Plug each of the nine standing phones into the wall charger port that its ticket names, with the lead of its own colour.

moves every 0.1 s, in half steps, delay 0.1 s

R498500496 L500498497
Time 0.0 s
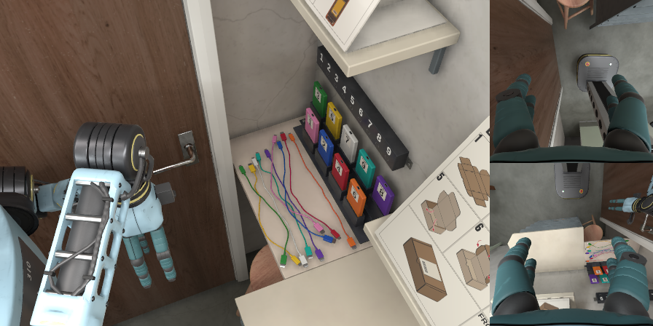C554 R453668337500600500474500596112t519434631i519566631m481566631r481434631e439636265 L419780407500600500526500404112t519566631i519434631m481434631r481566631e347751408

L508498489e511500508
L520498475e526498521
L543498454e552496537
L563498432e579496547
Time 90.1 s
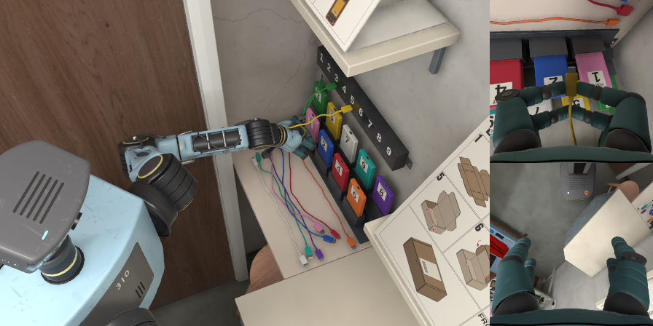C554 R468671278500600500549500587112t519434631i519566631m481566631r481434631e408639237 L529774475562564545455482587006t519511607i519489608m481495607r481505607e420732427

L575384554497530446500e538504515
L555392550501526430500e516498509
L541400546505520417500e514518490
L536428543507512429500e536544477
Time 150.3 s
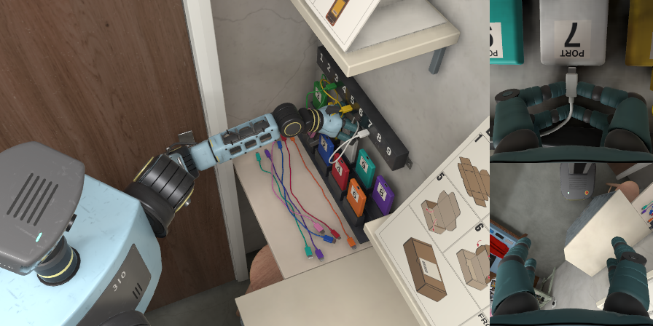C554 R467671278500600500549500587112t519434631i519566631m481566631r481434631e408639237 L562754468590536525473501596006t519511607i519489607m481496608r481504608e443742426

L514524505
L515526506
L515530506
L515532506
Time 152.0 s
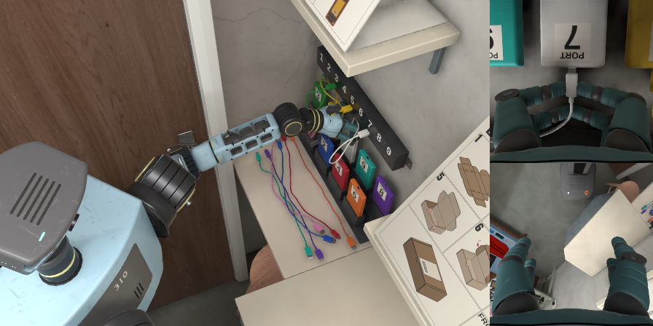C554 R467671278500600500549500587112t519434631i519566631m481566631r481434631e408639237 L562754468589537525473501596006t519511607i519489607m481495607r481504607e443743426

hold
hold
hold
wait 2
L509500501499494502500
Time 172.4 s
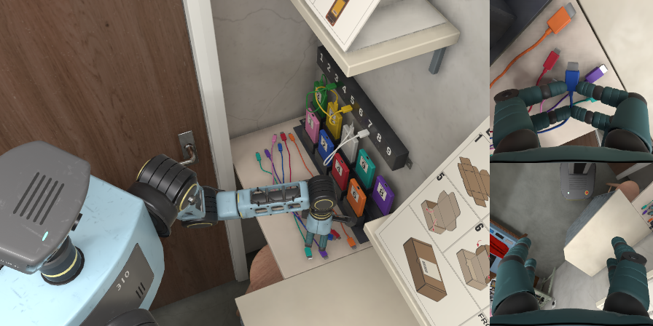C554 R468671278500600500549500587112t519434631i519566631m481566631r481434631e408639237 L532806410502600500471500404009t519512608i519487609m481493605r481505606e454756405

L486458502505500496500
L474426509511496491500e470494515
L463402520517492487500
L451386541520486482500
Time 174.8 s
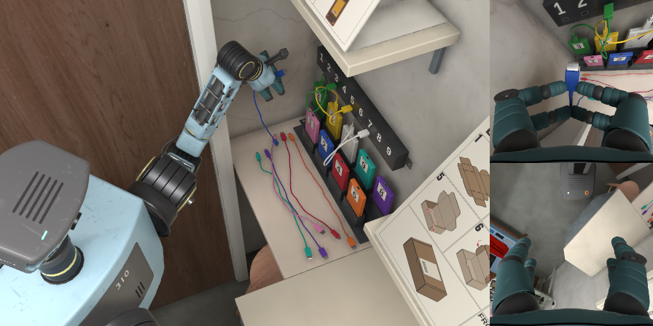C554 R468671278500600500549500587112t519434631i519566631m481566631r481434631e408639237 L503725483536577552537539416009t519512608i519487609m481493605r481505606e443741428

hold
hold
hold
hold
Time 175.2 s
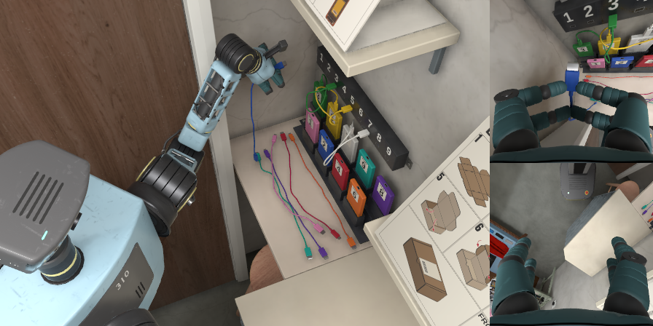C554 R468671278500600500549500587112t519434631i519566631m481566631r481434631e408639237 L503721484536576553539540417009t519512608i519487609m481493605r481505606e445740429

hold
hold
L506510502
L518522506
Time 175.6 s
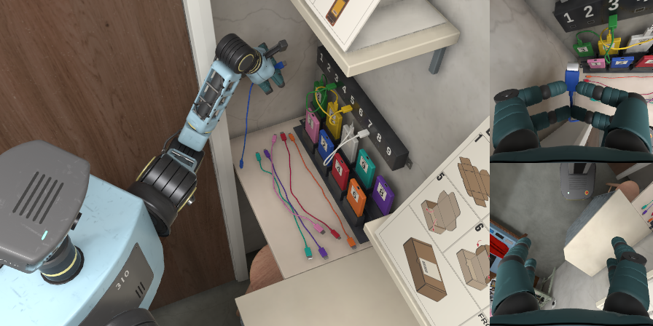C554 R468671278500600500549500587112t519434631i519566631m481566631r481434631e408639237 L503721484536576553539540417009t519512608i519487609m481493605r481505606e445740429

L536528511490498503500
L552530517483496507500
L560530519473492513500
L563534518467492516500e556452538
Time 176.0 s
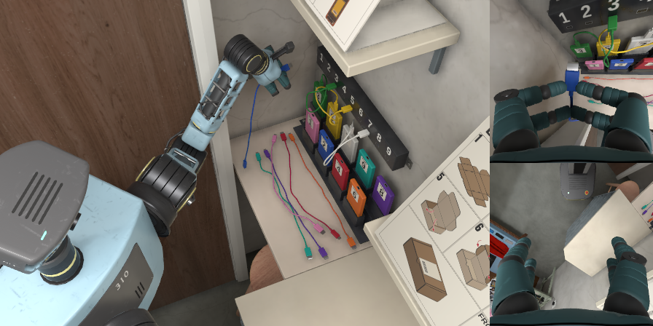C554 R468671278500600500549500587112t519434631i519566631m481566631r481434631e408639237 L508725486535579551539537416009t519512608i519487609m481493605r481505606e448739430

L560540516462492519500
L554546514459492520500
L548548512456494520500
L541548512458496521500
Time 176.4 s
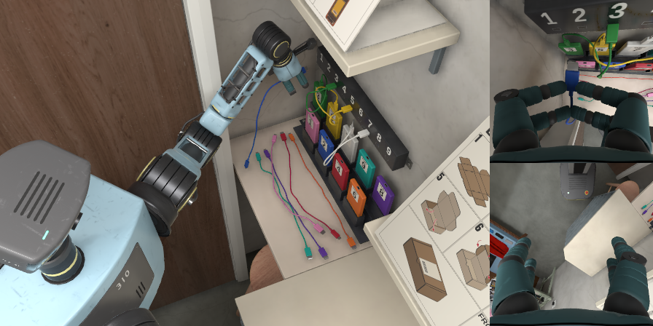C554 R468671278500600500549500587112t519434631i519566631m481566631r481434631e408639237 L518732489524591535540523411009t519512608i519487609m481493605r481505606e457731436

L533540509463496518500
L524530505471498513500
L513518502481498509500
hold
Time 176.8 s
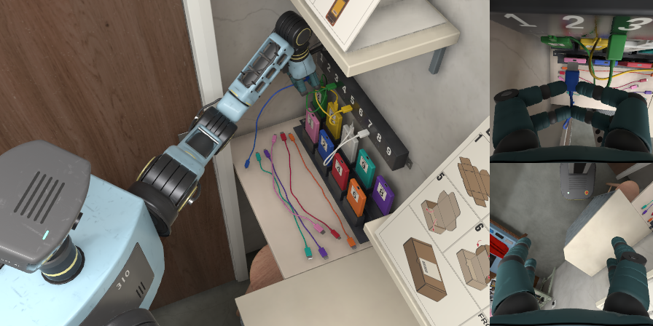C554 R468671278500600500549500587112t519434631i519566631m481566631r481434631e407639237 L524739490513598514540508409009t519512608i519487609m481493605r481505606e467723439

hold
hold
hold
hold
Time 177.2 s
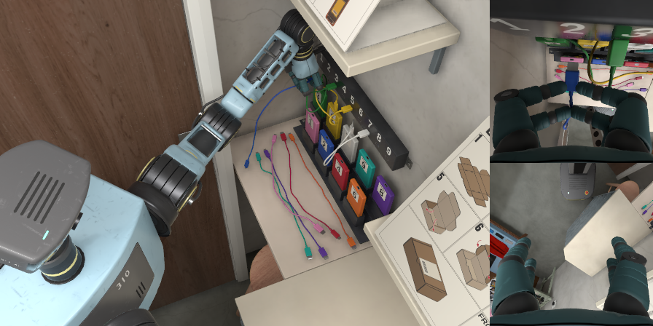C554 R468671278500600500549500587112t519434631i519566631m481566631r481434631e407639237 L525740490511599510540505409009t519512608i519487609m481493605r481505606e468721439

hold
hold
hold
hold
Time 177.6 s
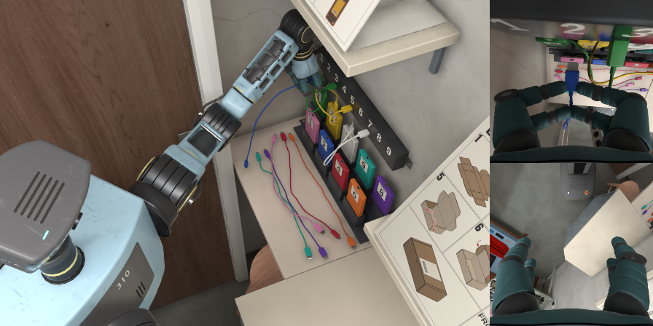C554 R468671278500600500549501587112t519434631i519566631m481566631r481434631e407639237 L525740490511599510540505409009t519512608i519487609m481493605r481505606e468721439

hold
hold
hold
hold
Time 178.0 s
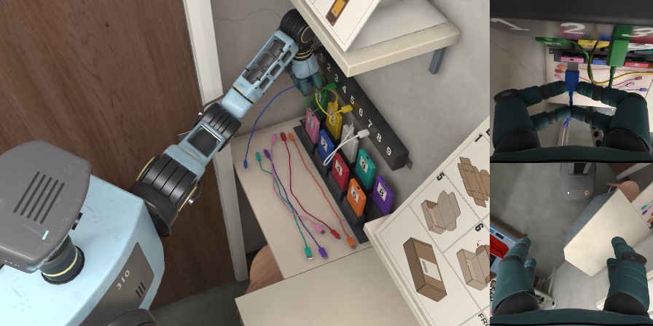C554 R468671278500600500549500587112t519434631i519566631m481566631r481434631e407639237 L525740490511599511540505409009t519512608i519487609m481493605r481505606e468721439

hold
hold
hold
L511498505498500499500
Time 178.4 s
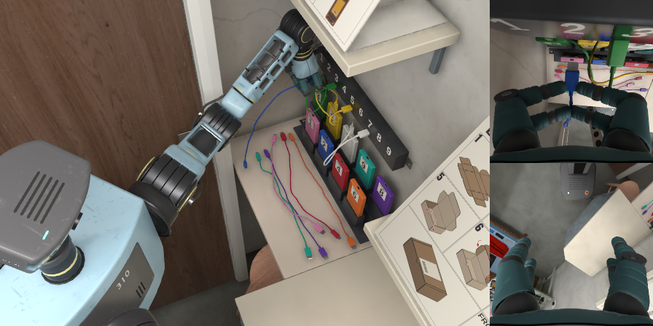C554 R468671278500600500549501587112t519434631i519566631m481566631r481434631e407639237 L525740490511599511540505409009t519512608i519487609m481493605r481505606e468721439

L522498511498502499500
L526498511
L523498509
L515498506
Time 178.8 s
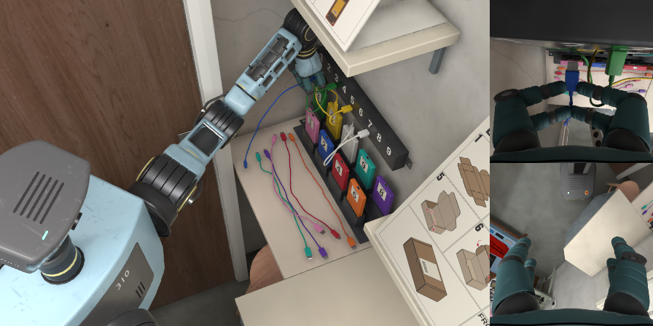C554 R468671278500600500549500587112t519434631i519566631m481566631r481434631e407639237 L528740491511599510540504408009t519512608i519487609m481493605r481505606e471718440

L508498503
L506496502
L506498502500500497500
L508498503501500496500
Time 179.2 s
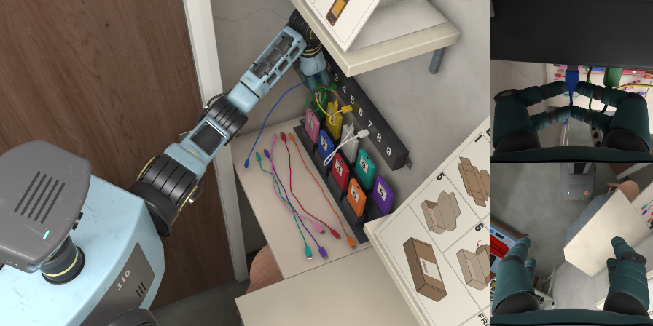C554 R468671278500600500549500587112t519434631i519566631m481566631r481434631e407639237 L531740492511599510540504408009t519512608i519487609m481493605r481505606e473716440

L510500503502500494500
L514500505502500494500
L515502506502500494500
L519502508502500494500
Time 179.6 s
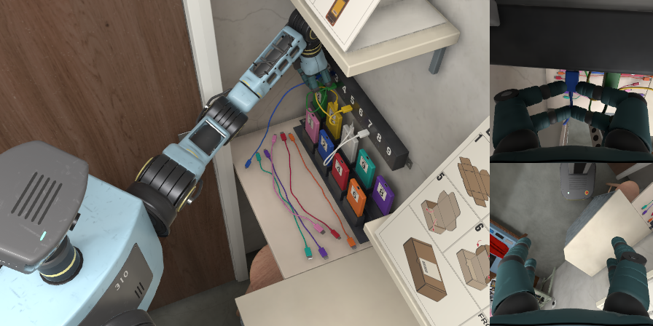C554 R467671278500600500549500587112t519434631i519566631m481566631r481434631e408639237 L532740493514599510540504408009t519512608i519487609m481493605r481505606e473716440

L521502508503500495500
L524504507503500495500
L526504509502500494500
L526506509
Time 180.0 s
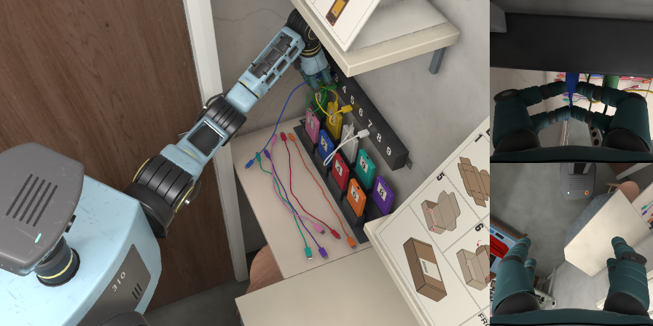C554 R466671278500600500548500587112t519434631i519566631m481566631r481434631e408639237 L533740493517598512540504408009t519512608i519487609m481493605r481505606e473716439

hold
hold
hold
L517504507
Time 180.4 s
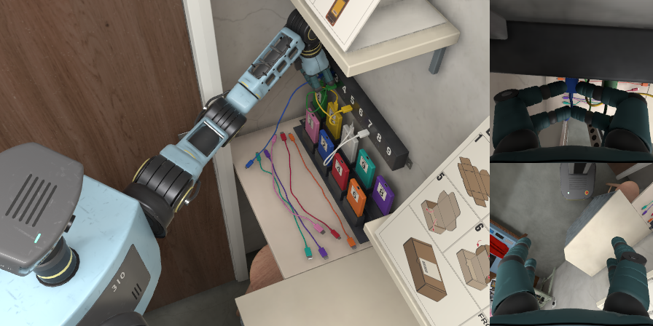C554 R466671278500600500549500587112t519434631i519566631m481566631r481434631e408639237 L534740494519597512540503408009t519512608i519487609m481493605r481505606e473717439

hold
L511502505499500504500
L500500500499500509500
L494498498497500510500t500488491i500519484m500511491r500489490
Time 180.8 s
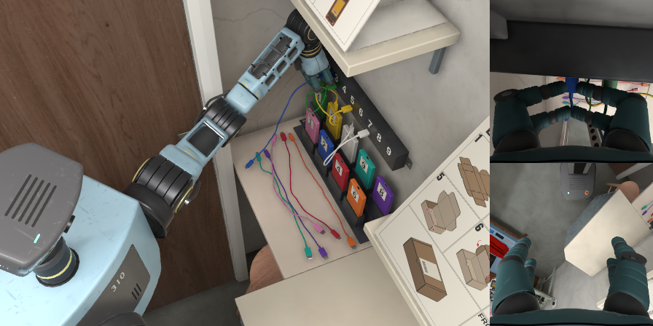C554 R466671278500600500549500587112t519434631i519566631m481566631r481434631e408639237 L534740493519597512540504408009t519512608i519487609m481493605r481505606e473717439

L495498497496500509500t500495496i500510492m500503497r500498497
Lt500503500i500499498m500492502r500509502
Lt500506501i500494500m500488504r500513503
Lt500506501i500494500m500488504r500513504
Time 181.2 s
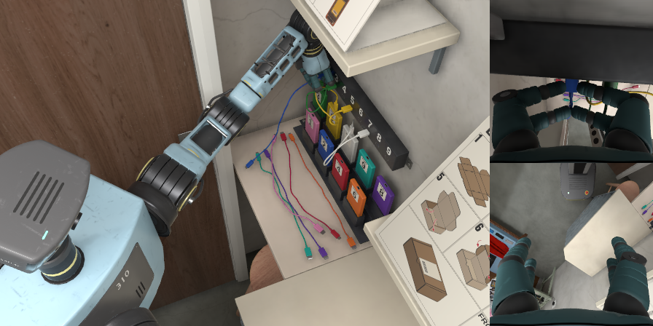C554 R468671279500600499549501587112t519434631i519566631m481566631r481434631e408639237 L534740493515598511540504408013t519514608i519486609m481490606r481509606e474716440

Lt500505501i500495500m500493502r500508502
Lt500502501i500498501r500503501
Lt500500501
Lt500499500i500501500
L496496499
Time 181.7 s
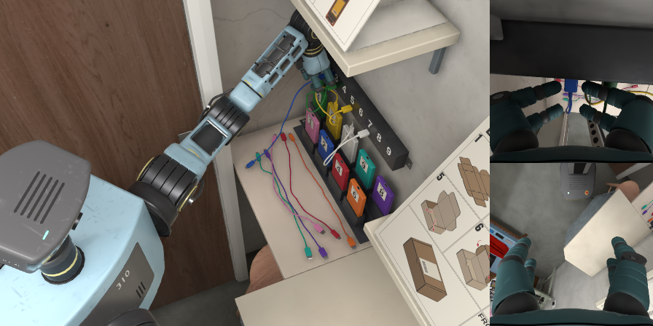C554 R468671278500600500549500587112t519434631i519566631m481566631r481434631e407639237 L534740493515598510540504408023t519519609i519481609m481481609r481519609e474716440

L496492499
L494486498
L486480495t500502500i500498500m500498500r500502500
L474476491
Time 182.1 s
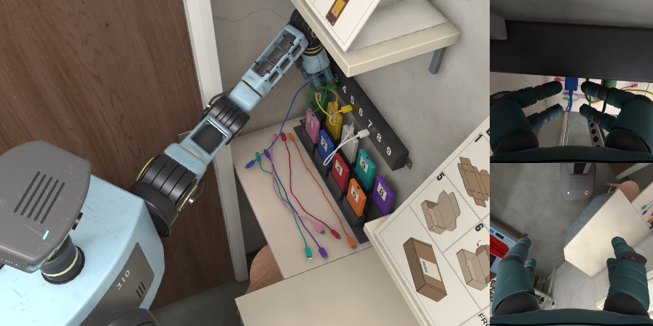C554 R468671278500600500549501587112t519434631i519566631m481566631r481434631e407639237 L533739493514598510540504408022t519519609i519481609m481481609r481519609e474715440

L457476484i500498500
L434478475e450530504
L434484475e437522509
L450490481
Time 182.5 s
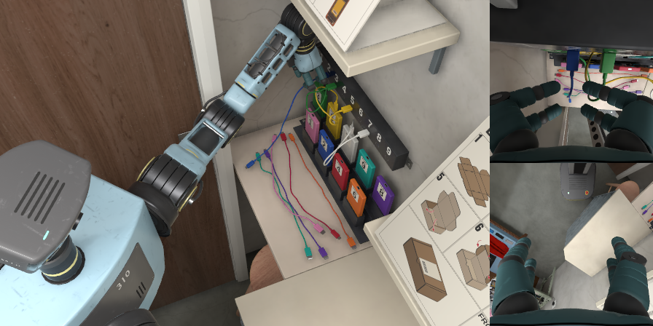C554 R468671278500600500549501587112t519434631i519566631m481566631r481434631e407639237 L527736491515598511540504408025t519521609i519479609m481479609r481521609e470718440

hold
hold
hold
L498498499
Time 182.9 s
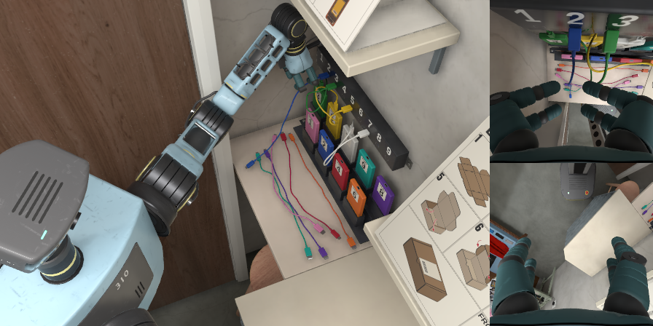C554 R468671278500600500549500587112t519434631i519566631m481566631r481434631e407639237 L522735489514598510540504408025t519521609i519479609m481479609r481521609e464720441

L494496498503504500500
L481494489508524499500
L469494478516550499500e444516502
L460502466524574497500e403516505
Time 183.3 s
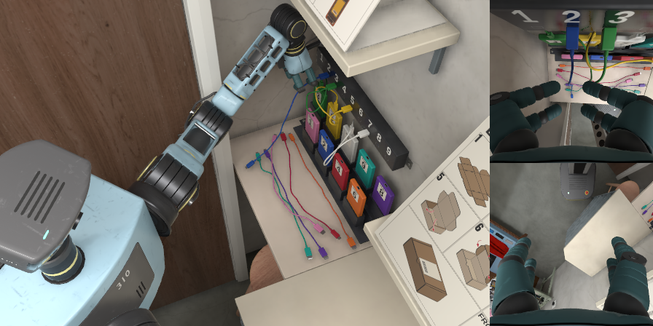C554 R468671278500600500549501587112t519434631i519566631m481566631r481434631e407639237 L521734488516598513530507405025t519521609i519479609m481479609r481521609e461722441

L456512459532590496500e384520498
L455524453540598496500e378530484
L458534453543602499500
L462544453545600503500e398546457
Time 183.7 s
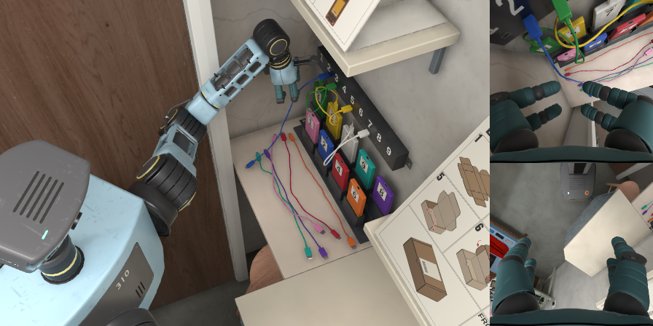C554 R468671278500600500549501587112t519434631i519566631m481566631r481434631e408639237 L515737482525595521487524404025t519521609i519479609m481479609r481521609e447724440

L465550456548600505500e403542450
L466554458551598512500
L466558461553596516500e415530444
L467560464553594523500e430534440
